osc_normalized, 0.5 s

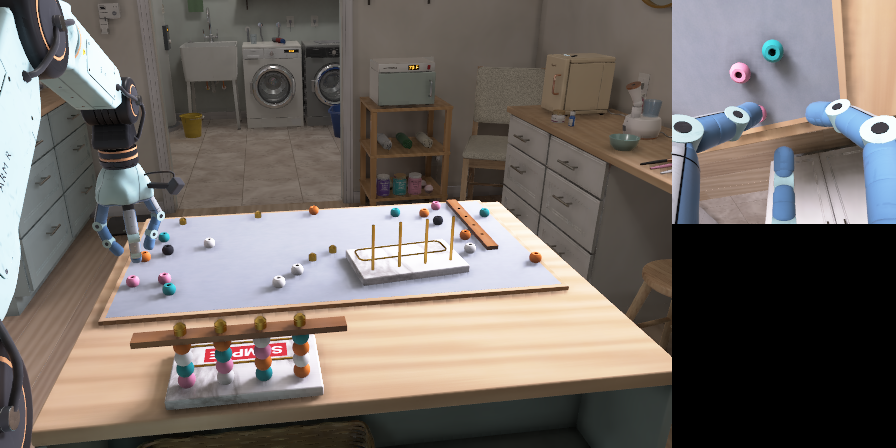R 428 -454 102, 0 0 -100, 0 100 0, 40, tips 0 -28 146, 24 14 147, -24 14 147. Base. Camera -394 62 516, 55 -74 -38, -80 -60 -1

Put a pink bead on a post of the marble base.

[0.271, -0.059, -0.277, 0.000, 0.000, 0.000, 0.43, 0.000, 0.000, 0.000, 0.000, 0.000, 0.000, 0.000, 0.000, 0.000, 0.000, 0.000, 0.000]
